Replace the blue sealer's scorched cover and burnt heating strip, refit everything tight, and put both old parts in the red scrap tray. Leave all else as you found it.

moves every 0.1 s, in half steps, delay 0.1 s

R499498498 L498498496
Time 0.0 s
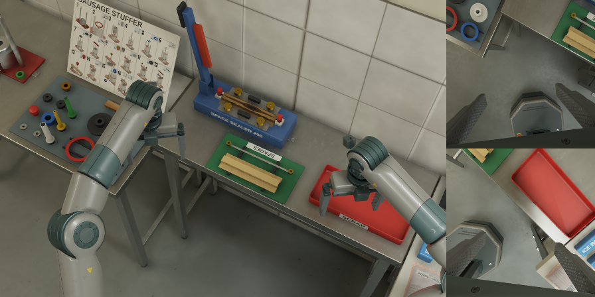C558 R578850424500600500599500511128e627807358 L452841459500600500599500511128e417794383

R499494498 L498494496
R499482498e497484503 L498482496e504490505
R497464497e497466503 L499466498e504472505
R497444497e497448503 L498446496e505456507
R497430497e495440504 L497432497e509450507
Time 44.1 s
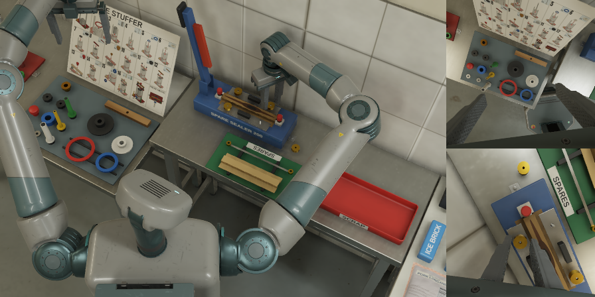C558 R534886536500600499409500457034e585811468 L398815542500600500600500501128e366769465

R499504498
hold
hold
hold
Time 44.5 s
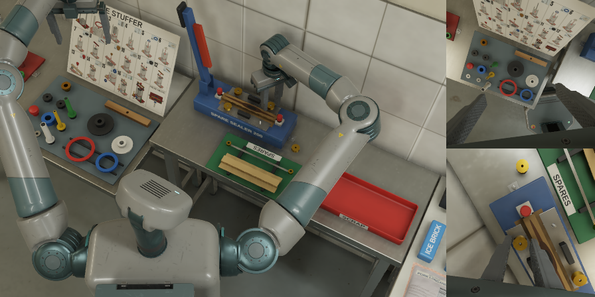C558 R534887536500600500409500458034e585811468 L398815541500600500600500501128e366769465

R499498498502500499482
R500498500502492499500
R499498498500454500500e497502503
R499498498500410500500
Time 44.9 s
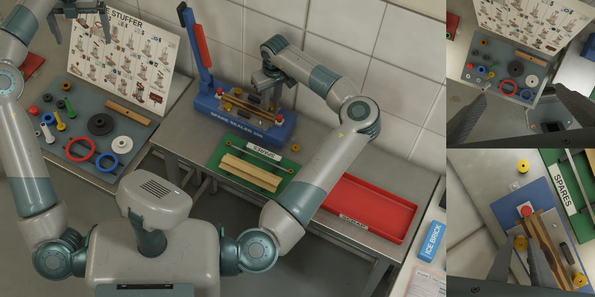C558 R534887536500600500412500452025e585812467 L398815541500600500600500501128e366769465

R499498498500376500500
R499498498500360500500
R499498498500354500500e500516504
R499498498500354500500
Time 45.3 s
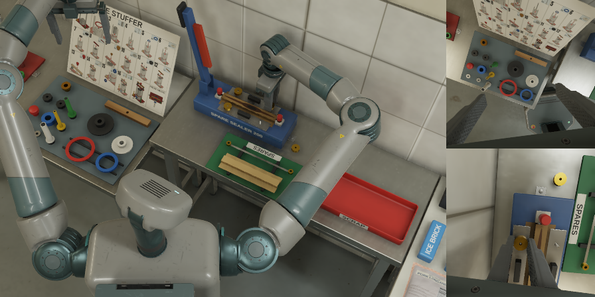C558 R534887536500600500466500406024e585814468 L398815542500600500600500501128e366769465

R499498498500354500500
R499498498500354500500
R499498498500352500500e498514505
R499498498500352500500
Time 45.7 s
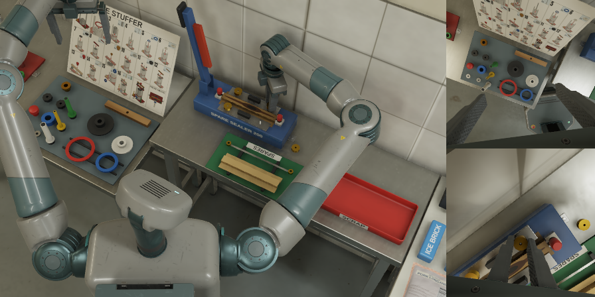C558 R534887536500600500545500411024e586816468 L398815541500600500600500501128e366769465

R499498498500354500500
R499498498502354499500
R499498498502354499500e498512505
R499498498502352499500
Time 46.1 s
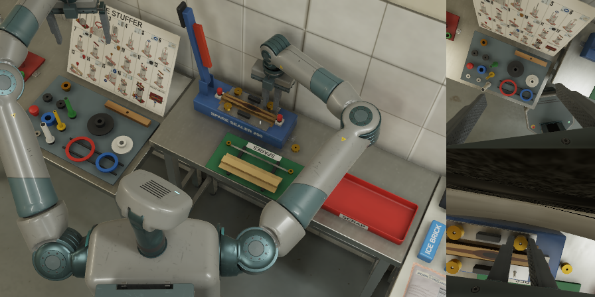C558 R534887536500600500596500472024e586818468 L398815541500600500600500501128e367769465

R499498498500352500500
R499498498500368500500
R499498498500444500500e494504507
R499498498500532500510
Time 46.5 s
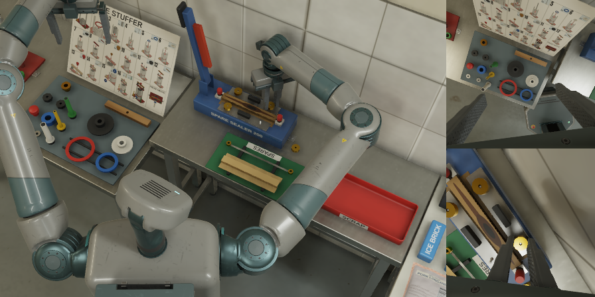C558 R534887536500600500591500541024e587820468 L398815541500600500600500501128e367769465

R499498498500602500509
R499498498500634500500
R499498498500644500500e493486503
R499498498500646500500
